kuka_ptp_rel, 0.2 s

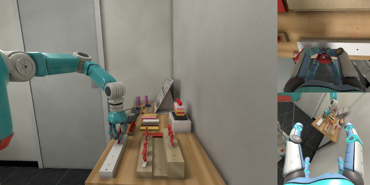R joints 51 34 -16 93 110 -88 51, 447 -91 313, -22 88 -43, 98 19 -11, 126, tips 0 -73 123, 72 0 123, 0 72 123, -72 0 123. L joints -2 97 -24 121 -100 65 -3, 280 496 54, -1 4 -100, 82 -58 -3, 11, tips 0 12 122, 12 0 121, 0 -13 121, -13 0 121. Torso joints 477. Camera 543 -60 340, -27 95 -14, 96 27 -5

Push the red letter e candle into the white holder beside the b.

L: PTP_REL {A1 -0.24, A2 0.89, A3 0.42, A4 0.27, A5 0.81, A6 -0.27, A7 -0.08}
L: GRIP(15.7)
L: SET_thumb({thumb_x 0.0, thumb_y 3.3, thumb_z -0.1})
L: SET_index({index_x 4.3, index_y 0.0, index_z 0.5})
L: SET_middle({middle_x 0.0, middle_y -4.2, middle_z 0.4})
L: SET_ring({ring_x -3.7, ring_y 0.0, ring_z 0.7})
